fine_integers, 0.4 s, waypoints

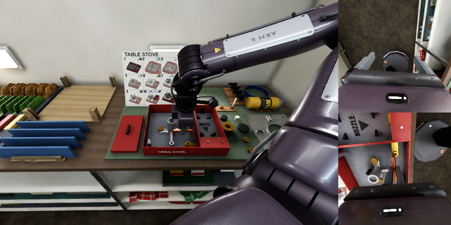R 365 -292 123, 0 0 -100, -81 59 0, 8. L 354 449 162, 0 0 -100, 71 -71 0, 110. Base. Head -36 43. Camera 120 -47 538, 59 -43 -68, -59 -81 0
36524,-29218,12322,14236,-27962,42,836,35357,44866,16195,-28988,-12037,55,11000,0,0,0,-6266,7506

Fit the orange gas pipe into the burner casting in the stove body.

36408,-28202,9925,14259,-28000,-84,26,35410,44821,16196,-28988,-12038,39,11000,23,6,-1,-6266,7512
